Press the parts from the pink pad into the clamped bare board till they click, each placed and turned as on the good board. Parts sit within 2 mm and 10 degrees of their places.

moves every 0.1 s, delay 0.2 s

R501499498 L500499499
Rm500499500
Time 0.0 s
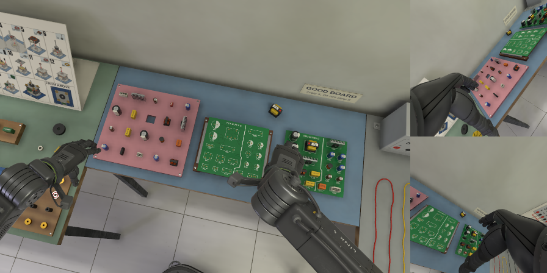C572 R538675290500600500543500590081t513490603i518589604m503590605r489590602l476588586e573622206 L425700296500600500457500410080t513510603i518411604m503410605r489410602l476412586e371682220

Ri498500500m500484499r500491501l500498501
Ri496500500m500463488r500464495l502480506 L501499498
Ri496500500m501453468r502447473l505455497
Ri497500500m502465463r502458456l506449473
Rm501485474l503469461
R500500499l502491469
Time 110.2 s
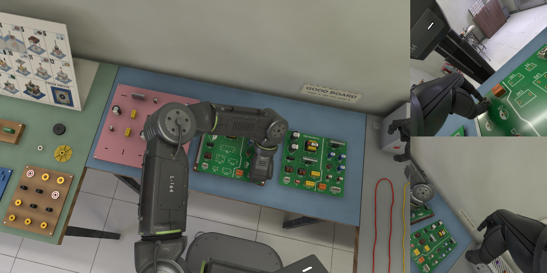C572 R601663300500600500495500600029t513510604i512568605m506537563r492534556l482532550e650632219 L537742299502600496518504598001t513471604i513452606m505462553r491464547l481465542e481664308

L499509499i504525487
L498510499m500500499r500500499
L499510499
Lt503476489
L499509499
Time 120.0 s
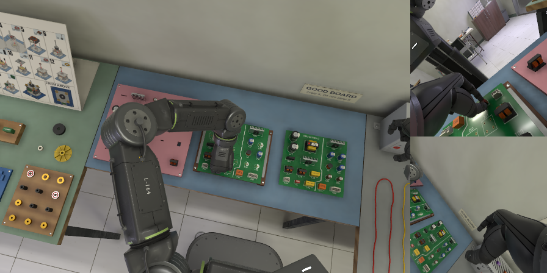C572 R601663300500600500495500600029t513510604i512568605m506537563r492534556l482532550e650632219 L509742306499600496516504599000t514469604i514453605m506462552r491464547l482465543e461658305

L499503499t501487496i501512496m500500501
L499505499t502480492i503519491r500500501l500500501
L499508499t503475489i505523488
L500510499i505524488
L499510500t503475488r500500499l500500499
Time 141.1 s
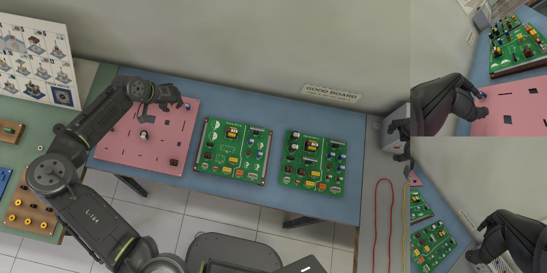C572 R600663300500600500495500600029t513510604i512568605m506537563r492534556l482532550e650632219 L472732352501600499408500462010t512477605i513444605m506464562r492466555l482467550e421670280

L474520520
L487520510501495501500
L495518504
L499511501
hold
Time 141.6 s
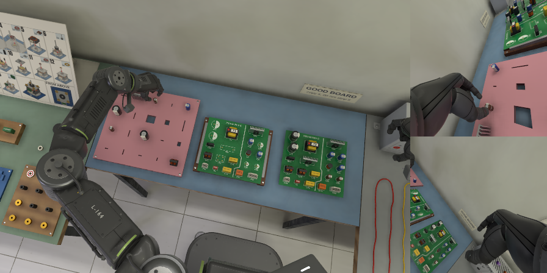C572 R600663300500600500495500600029t513510604i512568605m506537563r492534556l482532550e650632219 L459738363500600499415500448011t512477605i513444605m506464562r492466555l482467550e424673283

L500502499
hold
hold
hold
L500503499
L500507500
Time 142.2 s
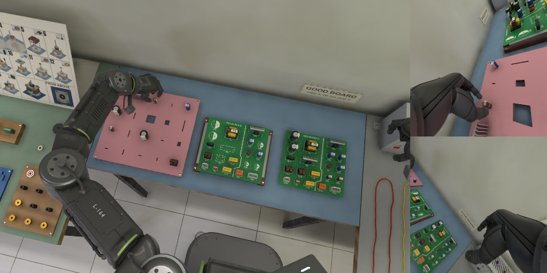C572 R600663300500600500495500600029t513510604i512568605m506537563r492534556l482532550e650632219 L459740363500600500415500447011t512477605i513444605m506464562r492466555l482467550e425674284

L500509500
L500509500t500496500i500503500
L500507499t500494500i500505500
Lt500494500i500505500
Lt500494500i500506500
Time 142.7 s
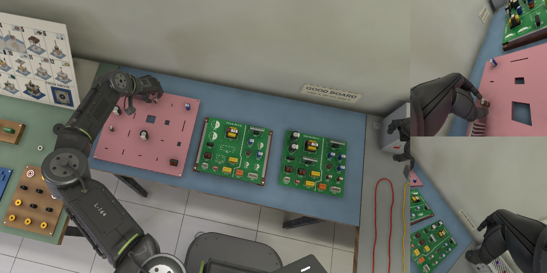C572 R600663300500600500495500600029t513510604i512568605m506537563r492534556l482532550e650632219 L459743364500600500415500447008t512476605i513446606m506464562r492466555l482467550e425675284

Lt500494500i501506500
Lt501495498i501505498
Lt502491496i502509496m500500498r500500498l500500498
L500495499t502487494i502513494m500500497l501500498
L500487499t501487495r500500498
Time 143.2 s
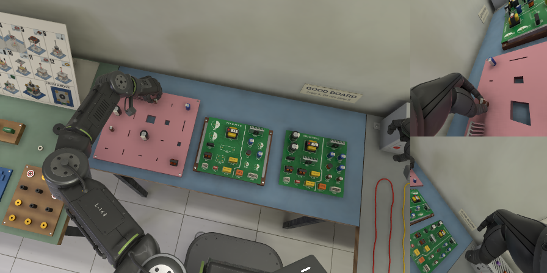C572 R600663300500600500495500600029t513510604i512568605m506537563r492534556l482532550e650632219 L459744363500600500415500447002t512471605i513450606m506464562r492466555l482467550e425676285

L500477499i502512496m500500497r500500498l501500498
L501469498r500500498e496486498
L506465495m500500497r500500498l500500498e494482495
L515465490
L530472480m500500497r500500498l500500498
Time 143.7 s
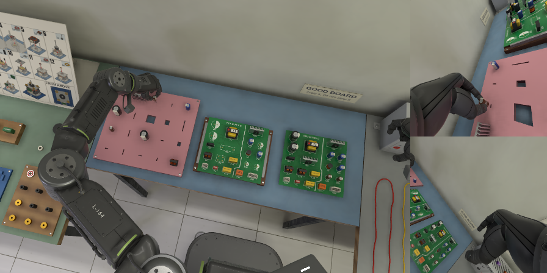C572 R600663300500600500495500600029t513510604i512568605m506537563r492534556l482532550e650632219 L459738363500600500415500447001t513470604i513450605m506463558r492466552l483467547e424674284

L545481469
L559490459m500500498r500500498l500500498
L568495452
L574497449m500499498r499499498l500499499e499491498
L576498447e505488505
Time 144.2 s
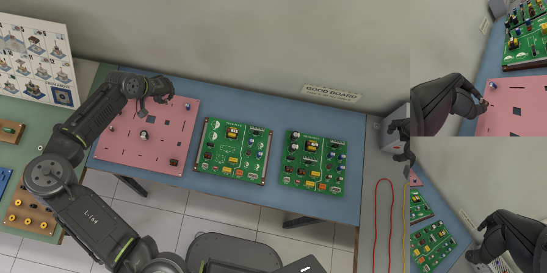C572 R600663300500600500495500600029t513510604i512568605m506537563r492534556l482532550e650632219 L472729355499600500415499447001t513470604i513450605m506463554r492466549l482467544e421668280

L577498446e512488513
L577499446
L577499446500500499500
L577499446
L577499446
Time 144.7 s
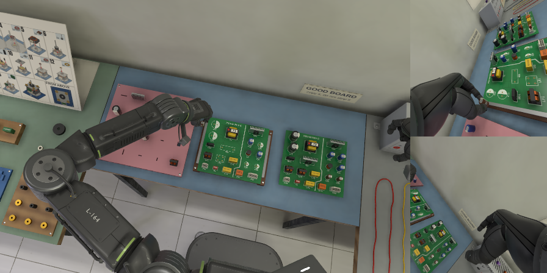C572 R601663300500600500495500600029t513510604i512568605m506537563r492534556l482532550e650632219 L501729335499600500415499447001t513470604i513450605m506462553r491465548l482466544e422664281

L576499447499499498500
L572500449e551501538
L565502454
L550507464
L535514475
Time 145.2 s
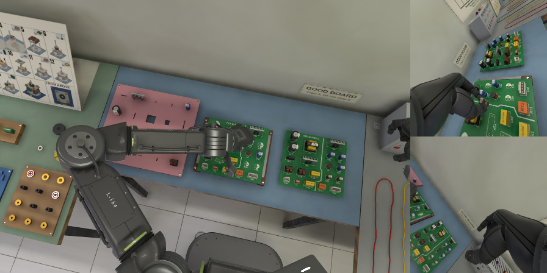C572 R601663300500600500495500600029t513510604i512568605m506537563r492534556l482532550e650632219 L529729316499600500416499446001t513470604i513450605m506462553r491465548l482466544e436663294

L519520485
L508524492
L502523496t502488496i502513495r500499499l500499499
L500519498
L500512499
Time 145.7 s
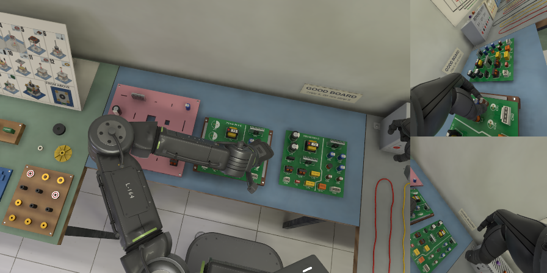C572 R601663300500600500495500600029t513510604i512568605m506537563r492534556l482532550e650632219 L541736308500600499416500446001t513470604i513450605m506462553r491465547l482466543e449669302

hold
hold
hold
hold
L499501500501503498500
L498502500501506496500
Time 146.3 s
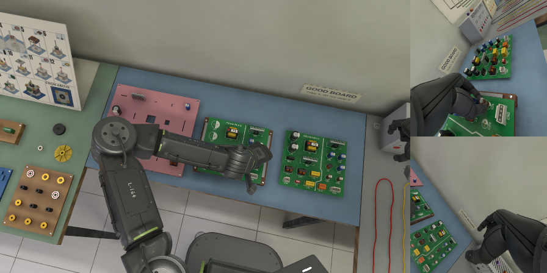C572 R601663300500600500495500600029t513510604i512568605m506537563r492534556l482532550e650632219 L541739308500600499416500446001t513471604i513451605m506462553r491464547l482465543e449671302

L498503500500506496500
L498504500
L499504499
L499504499
hold
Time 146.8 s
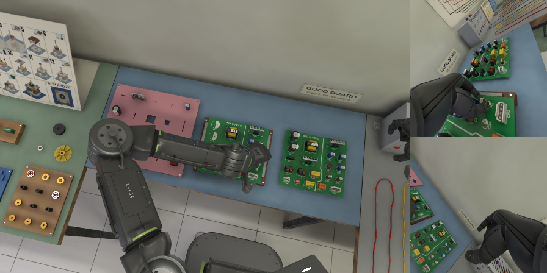C572 R601663300500600500495500600029t513510604i512568605m506537563r492534556l482532550e650632219 L541740308504600499413503451001t513471604i513451605m506462553r491464547l482465543e447672301

hold
hold
L500502499t502482493i504518492
L500503499t502477490i504523489
L500505499i505523489
L499507499t503477490
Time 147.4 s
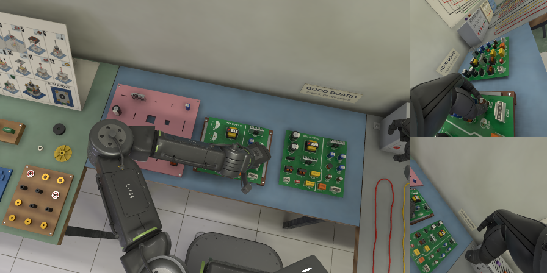C572 R601663300500600500495500600029t513510604i512568605m506537563r492534556l482532550e650632219 L541741308504600499413503451001t513470604i513451605m506462553r491464547l482465543e447673301

L499509499t503477490
L499510499
L500510499
hold
hold
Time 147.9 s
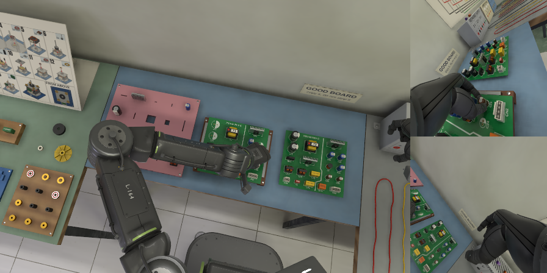C572 R601663300500600500495500600029t513510604i512568605m506537563r492534556l482532550e650631219 L541742308504600500413504451000t513470604i513451605m506462553r491464547l482465543e447674301

hold
L500503499t501488496i502512496
L500498499t500499500i500500501e502496501
L500493499t500501500i500499500e501491501
L500487500t500499500i500501500
L498479500501500501500t500500499i500500499
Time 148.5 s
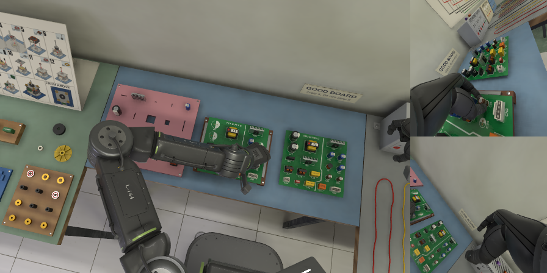C572 R601663300500600500495500600029t513510604i512568605m506537563r492534556l482532550e650632219 L541742308504600499413503451001t512470604i513450605m506462553r491464547l482465543e447674301

L494475500501500502500i500499499
L482477503501500503500t501503499i500495499
L466483508500500504500t500505500i499495500m500501504r500500503l500500502
L445490513500499503500t500505501r500501503l500501503
L429495517i500498501m500500505r500502506l501502505e443490458
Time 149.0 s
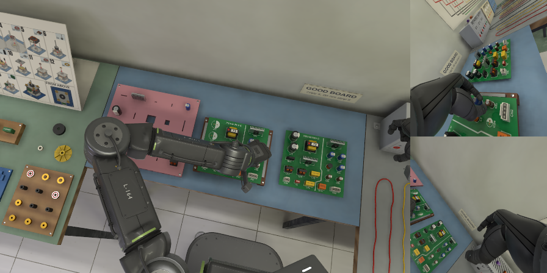C572 R601663300500600500495500600029t513510604i512568605m506537563r492534556l482532550e650632219 L539735308503600500413502451004t513472603i513448604m506462553r491464547l482465543e446668300

L417498520m500500503r500500504l500501503e437493447
L412499521500499500500r500500503l500500503e438502439
L410499522500498500500m499500502r500500502l500500501e444512435
L409500522r500501502l500500501e452515434
L409500522m500500502l500500501
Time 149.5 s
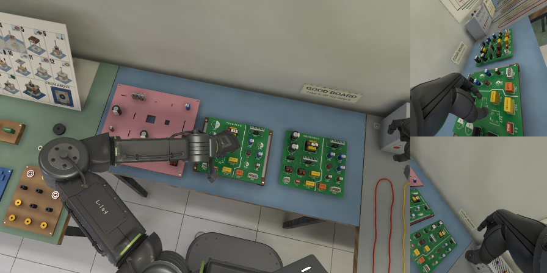C572 R601663300500600500495500600029t513510604i512568605m506537563r492534556l482532550e650632219 L514733315500600500413500450011t512477604i513444605m506463558r492465553l482467548e425664285

L409500522500499500500m500500502r500500501
L409499522500499500500l501500501
L408500522500498501500m500500502
L408500522
L408500522500498501500
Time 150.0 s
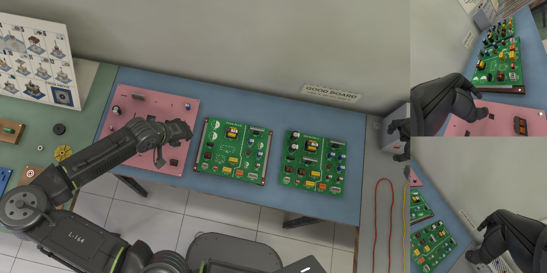C572 R600663300500600500495500600029t513510604i512568605m506537563r492534556l482532550e650632219 L477733325501600500414501448011t512477604i513444605m505464561r492466555l482467549e409671258

L408502522
L410506521
L417511520500499501500
L427516517500499501500
L447517513
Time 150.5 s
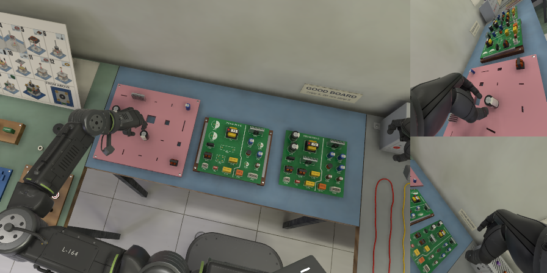C572 R600663300500600500495500600029t513510604i512568605m506537563r492534556l482532550e650632219 L446734333501600500415500447011t512477604i513444605m505464562r492466555l482467550e407672253

L466515508
L482510504
hold
hold
hold
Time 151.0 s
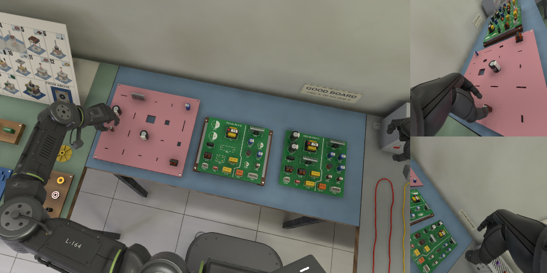C572 R600663300500600500495500600029t513510604i512568605m506537563r492534556l482532550e650632219 L426740338501600500416500446011t512477604i513444605m505464562r492466555l482467550e408672258

hold
hold
hold
hold
L502499499
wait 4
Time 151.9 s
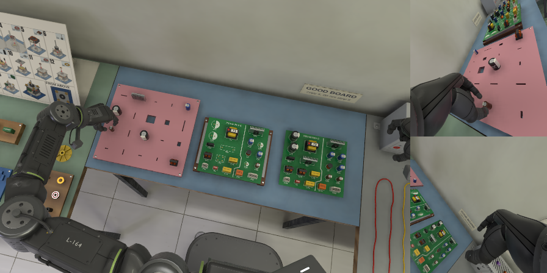C572 R600663300500600500495500600029t513510604i512568605m506537563r492534556l482532550e650632219 L425740338500600500416500446011t512477604i513444605m505464562r492466555l482467550e409672258

L500503499
L499507500
L499510500
L500510500t500498500i500503500
L500507499t500496500i500505500
L501504498t500496500i500505500
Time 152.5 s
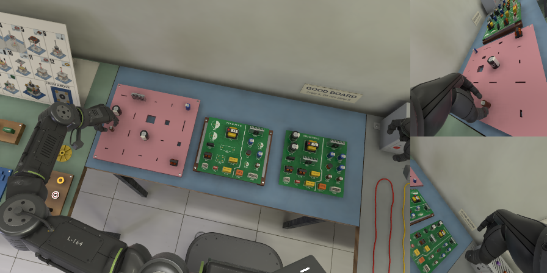C572 R600663300500600500495500600029t513510604i512568605m506537563r492534556l482532550e650632219 L425742338500600500416500446011t512477604i513444605m505464562r492466555l482467550e409672259

Lt500496500i500506500
Lt500496500i500506500
Lt500498500i500503500
L500499499t501496499i501505498
L502495499t501491497i502510496m500500498r500500498l500500498
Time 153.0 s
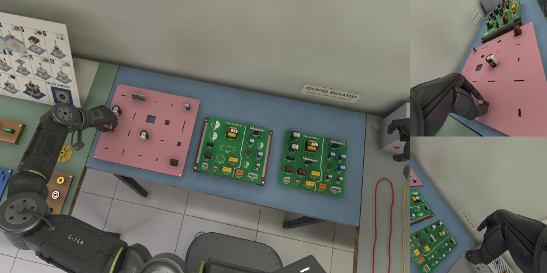C572 R600663300500600500495500600029t513510604i512568605m506537563r492534556l482532550e650632219 L425744338500600500416500446003t512473605i513450606m505464562r492466555l482467550e409672260

L505489498500502500500t501488496i502513495m500500497
L517479495500506500500r500500497
L531471491500513500500t501487496i502513495m500500497l501500498
L551466486500520500500r500500498
L566467482500527500500m500500497r500500498l500500498
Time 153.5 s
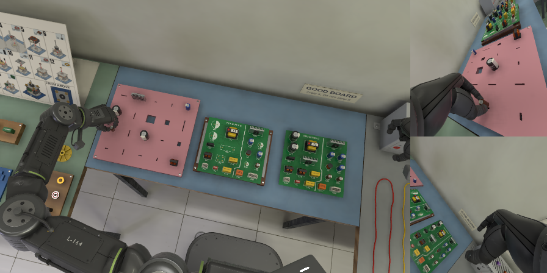C572 R600663300500600500495500600029t513510604i512568605m506537563r492534556l482532550e650632219 L428739337500600500413500450002t512472604i513452605m505463559r492466552l482467547e409672258

L577474479500531499500
L582482477500534499500m500500497r500500498l500500498
L585490476500535499500
Re500500500 L586495476499536500500m500500498r500500498l500499498e517491536
L587498476499536500500e522489543
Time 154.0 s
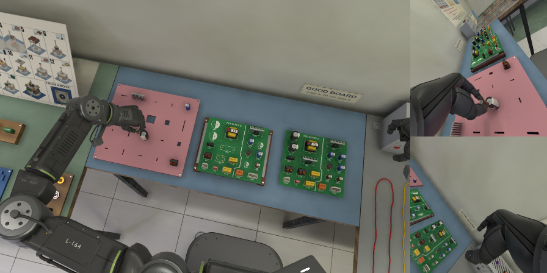C572 R600663300500600500495500600029t513510604i512568605m506537563r492534556l482532550e650632219 L452731331500600500402500482002t512472604i513452605m506463556r492466550l482467545e409671259

L587499475499536499500m500499498r500499498e528488548
L586499475500536499500
L586499475500536499500
L587499475500536499500
L587500475499536499500e559494558
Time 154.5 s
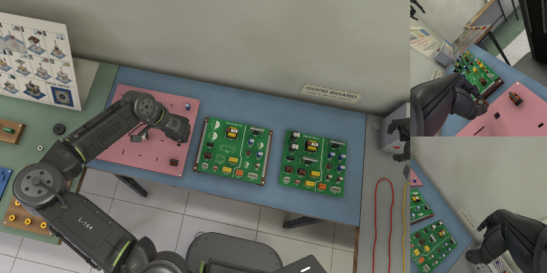C572 R600663300500600500495500600029t513510604i512568605m506537563r492534556l482532550e650632219 L485730323499600500404499528002t512472604i513452605m506462553r492465548l482466543e417668274

L587500475499536499500t502487496r500499500l500499499e565495555
L585500475500535499500e571497551
L579500477500532499500e571499543
L569501480500528499500
L551506484500521499500
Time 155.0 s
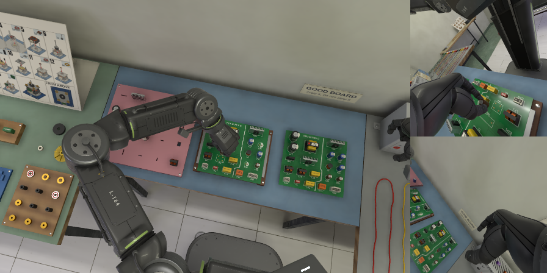C572 R601663300500600500495500600029t513510604i512568605m506537563r492534556l482532550e650632219 L517730314499600500427499568002t513472604i513452605m506462553r492465547l482465542e438665295

L533512489500513499500
L517518494500507499500
L507522497
L502520498
L500517499
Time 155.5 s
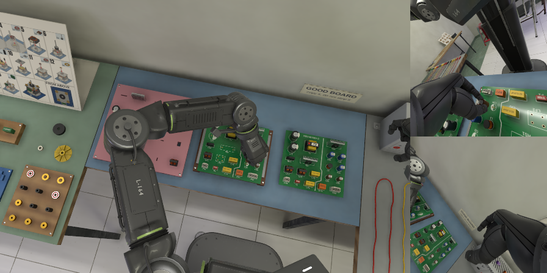C572 R601663300500600500495500600029t513510604i512568605m506537563r492534556l482532550e650632219 L533734310500600500444500583002t513472604i513452605m506462553r492465547l482465542e457667305

hold
L499506499
hold
hold
hold
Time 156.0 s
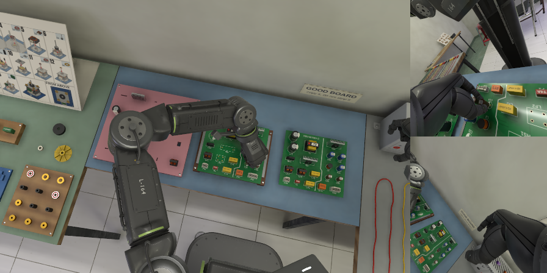C572 R601663300500600500495500600029t513510604i512568605m506537563r492534556l482532550e650632219 L534739309500600500445500584002t513472604i513452605m506462553r492465547l482465542e458671305

hold
hold
hold
hold
L498499499
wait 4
L500501499500502501500
L500502499500504501500
L501503499500504501500
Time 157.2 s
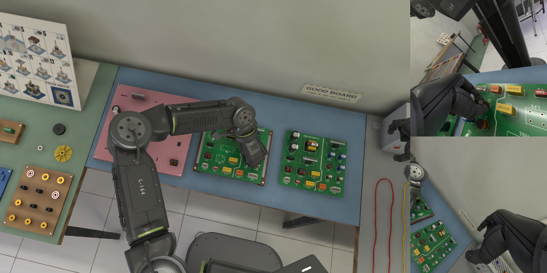C572 R601663300500600500495500600029t513510604i512568605m506537563r492534556l482532550e650632219 L533739309500600500445500583002t513472604i513452605m506462553r492465547l482465542e458671305

L500503499e506498502
L500503499e504499501
L499503499
hold
L499502499
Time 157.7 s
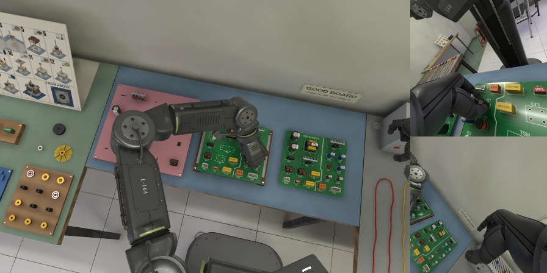C572 R601663300500600500495500600029t513510604i512568605m506537563r492534556l482532550e650632219 L533740309499600500448500586002t513472604i513452605m506462553r492465547l482465542e460671306

hold
hold
Lt502484494i503515494r499499500l500500501
L499503499t503477490i505522490
L499505499t503476489i505523489
L499507499t503476489i505524488
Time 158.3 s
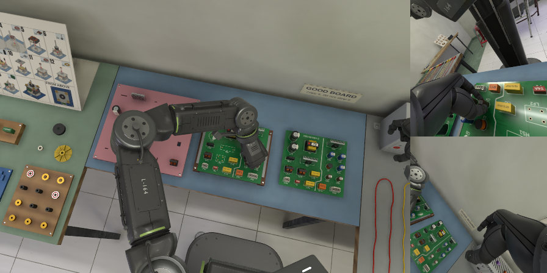C572 R601663300500600500495500600029t513510604i512568605m506537563r492534556l482532550e650632219 L533741309499600500448500586002t513471604i514452605m506462553r491464547l481465543e460671306

L499509499r500500499
L499510500
L499510500
hold
hold
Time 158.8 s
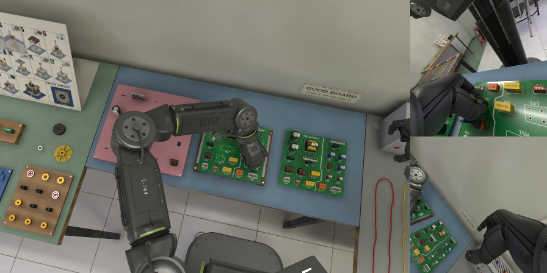C572 R601663300500600500495500600029t513510604i512568605m506537563r492534556l482532550e650632219 L533742309499600500448500585001t512471604i513452605m506462553r491464547l481465543e460672306

hold
L499503499t501488496i502513495
L499498499t499500500i500501500
L499493499t500501500i500499500
L499488499
L498480499
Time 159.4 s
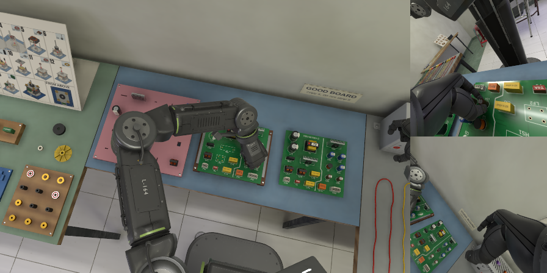C572 R601663300500600500495500600029t513510604i512568605m506537563r492534556l482532550e650632219 L533742309499600500448500586003t512472604i513451606m506462553r491464547l481465543e460672306

Re500500501 L494475500500499500500t500501500i500500499e492486498
L482477503500495499500t500507500i499492499m500500502r500500501l500500501e482485494
L468483508500491499500t500511501i499488500m500500503r501503503l501502503
L448490514500485499500m500501505r500501504l500501503
L432495518500481500500m500500503r500501503l501502504
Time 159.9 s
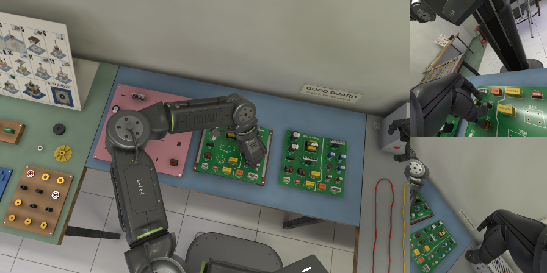C572 R601663300500600500495500600029t513510604i512568605m506537563r492534556l482532550e650632219 L531734310499600500446500584009t512476604i513446605m506462554r491464548l481465544e457668305

L420498521500477500500m500501506r500499504e435501463
L415499522500476500500l501501502e439500459
L413500523500475500500e443502456
L413500523500475500500r500500502l500500502e451504456
L412500523500475501500e458503457
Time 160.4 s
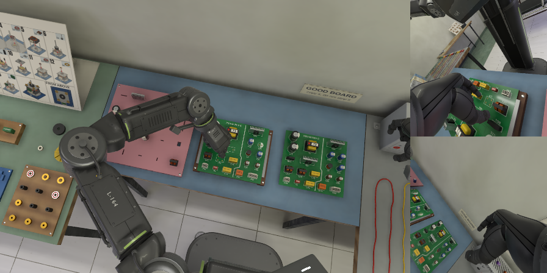C572 R601663300500600500495500600029t513510604i512568605m506537563r492534556l482532550e650632219 L505733318501600500426500567019t512483605i512438605m506464561r492465553l482467548e436667294

L412500523500475501500
L413501523500475501500r500501501
L416502522500475501500
L425506519500478501500
L439510515500482501500
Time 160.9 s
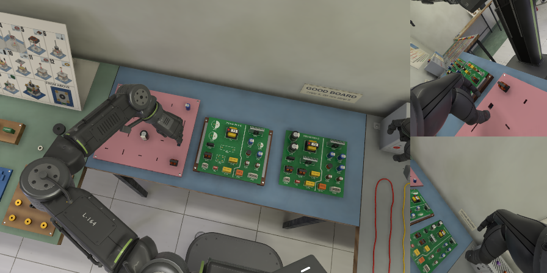C572 R600663300500600500495500600029t513510604i512568605m506537563r492534556l482532550e650632219 L472733327501600500408501540020t512483605i512438605m506464562r492466555l482467550e419669278

L458511510500488501500
L476511506
hold
L496504501
hold
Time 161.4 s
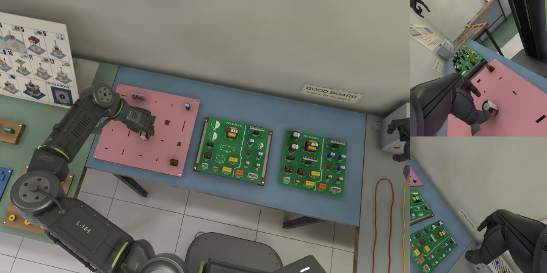C572 R600663300500600500495500600029t513510604i512568605m506537563r492534556l482532550e650632219 L452737332501600500402501521020t512483605i512438605m506464562r492466556l482467550e415671271

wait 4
L501499499
L502499499
hold
hold
hold
